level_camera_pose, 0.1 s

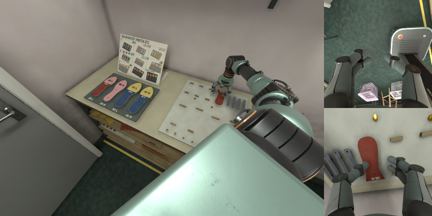R 395 607 604, 0 100 0, -83 0 56, 42, tips 0 -30 145, 12 29 146, -12 29 146. L -327 738 -121, -9 99 -10, 86 12 49, 30, tips 0 24 145, 12 -23 147, -12 -23 147. Base. Head -36 52. Camera 1512, 0 79 61, 100 0 0
R599652401500600500417500556042t500500500i500500500m500500500 L418685220491599490586512549030t500500500i500500500m500500500 B500500500 E500500

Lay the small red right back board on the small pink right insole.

R605652402500600500417500556043
